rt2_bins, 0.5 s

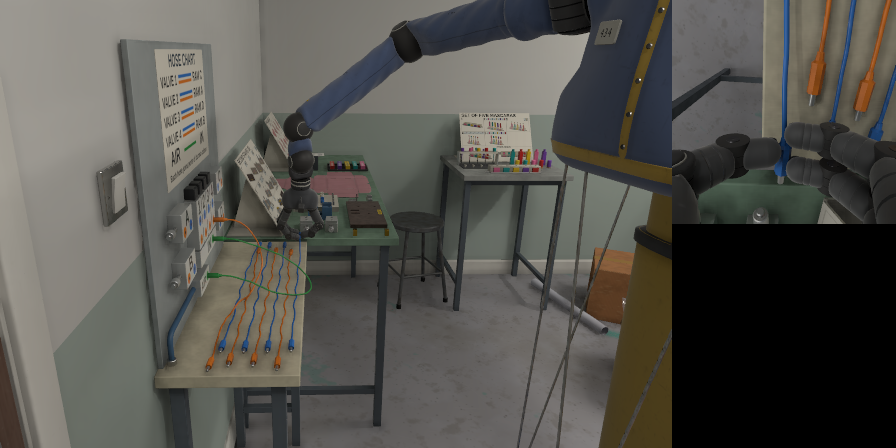R 615 -767 38, 0 -18 -98, 98 -19 3, 3, tips 0 -14 158, 15 10 160, -15 13 160. Base. Camera 870 772 606, -22 -92 -32, -97 23 1

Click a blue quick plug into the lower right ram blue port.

0 146 140 139 130 129 170 254 128 130 127 128 127 127 128 126 127 128 128 128
